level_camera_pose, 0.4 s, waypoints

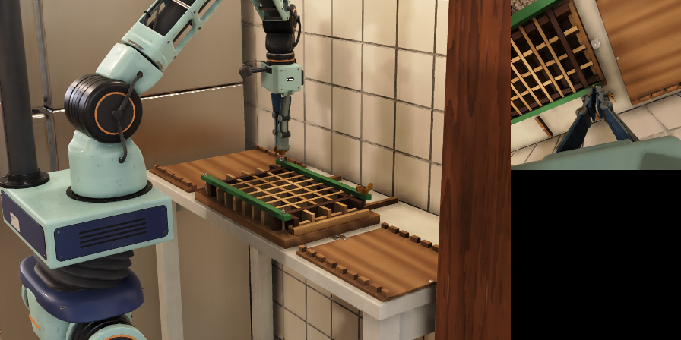R 48 488 1824, 0 100 0, -41 0 91, 3. Base. Camera 590, -1 29 96, 100 3 0
R512622706500600500459500591003 B500500500

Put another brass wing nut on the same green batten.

R512624706499600500460500591002
